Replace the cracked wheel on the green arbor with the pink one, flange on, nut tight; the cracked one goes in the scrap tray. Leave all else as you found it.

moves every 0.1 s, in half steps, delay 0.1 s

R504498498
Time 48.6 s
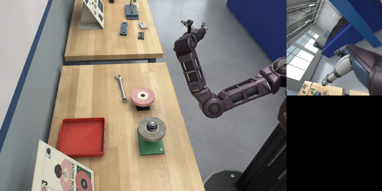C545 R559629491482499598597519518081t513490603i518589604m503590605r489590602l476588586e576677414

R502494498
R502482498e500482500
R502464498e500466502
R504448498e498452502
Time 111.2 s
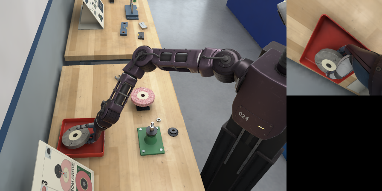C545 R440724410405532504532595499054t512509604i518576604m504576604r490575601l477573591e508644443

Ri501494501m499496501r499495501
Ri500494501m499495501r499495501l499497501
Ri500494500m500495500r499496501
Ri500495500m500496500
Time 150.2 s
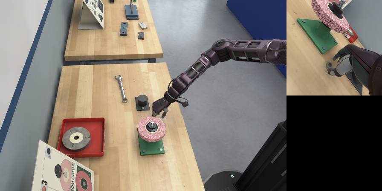C545 R528733442500600500409500459018t513518605i512561605m505537562r492534555l482533550e599658484

R502510499
hold
hold
Rt499507500i500494500
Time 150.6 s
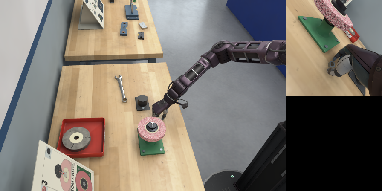C545 R529735442500600500409500459019t513518605i512561605m505537562r492534555l482533550e598659484

hold
Ri500494500
Rt500506500i500494500
Rt501506500i501494500
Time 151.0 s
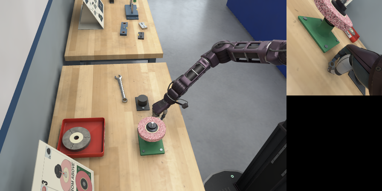C545 R529735442500600500409500459009t512523605i513554606m505537562r492534555l482533550e599659484

Rt501507500
Rt501507498i501494498
Rt501513496i502488496m500500498r500500498l500500498
Rt502517494i503484494m500500497l501500498
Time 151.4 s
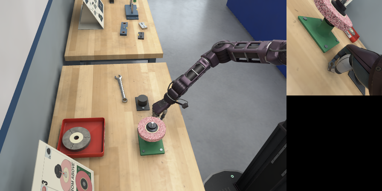C545 R529735442500600500409500459007t512525605i513552606m505537562r492534555l482533550e598659484

Ri502485494r500500497
Rt502518494i502483494m500500497l501501498
Rr500500498
Rm500500497r500500498l500500498
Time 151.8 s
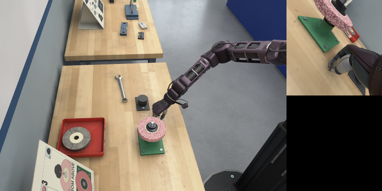C545 R529735442500600500409500459006t513526605i513552606m505537558r492534552l483533547e598659484

hold
R501490497m500500497r499500498l500500498
R502470499
R500446493500502500500m500500498r500500498l500500498
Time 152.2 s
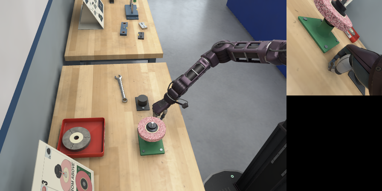C545 R528733442500600500409500459006t513526605i513552606m505537555r492534550l482533545e599658485

R497426485500506500500
R493412476500510500500t502517494m500501498r500501498l500501499
R490402468500514500500
R489398462500518500500
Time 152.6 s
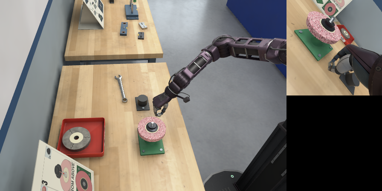C545 R527716438500600500406500466006t513526605i513552606m505538553r492535548l482534543e598652487

R487402456500518500500
R484406448500522500500
R480412439502526499500
R477432431502530499500
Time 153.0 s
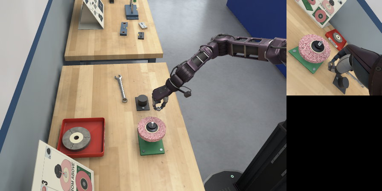C545 R524697428500600500402500481006t513526605i513552606m505538553r492535547l482534543e592651483

R477460426500532500500e448512434
R479492432500530500500e454508435
R482518445500524500500e464508443
R488532457500518500500e474502457
